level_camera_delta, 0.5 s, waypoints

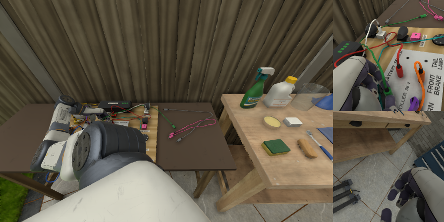R 538 356 -304, 0 100 0, 85 0 52, 6, tips 18 32 106, 18 62 108, 7 44 74, -10 40 66, -22 39 59. L -368 586 499, 31 91 -27, -74 6 -67, 1, tips 19 -36 107, 18 -58 109, 6 -45 63, -10 -43 56, -22 -42 51. Base. Head 58 43. Camera 1448, 0 69 73, 100 0 0

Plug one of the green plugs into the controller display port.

R500500500500500500501t500500500i500500500m500500500r500500500l500500500 L500506500501500499499t503471477i508530475m500500500r500500500l500500500 E499500
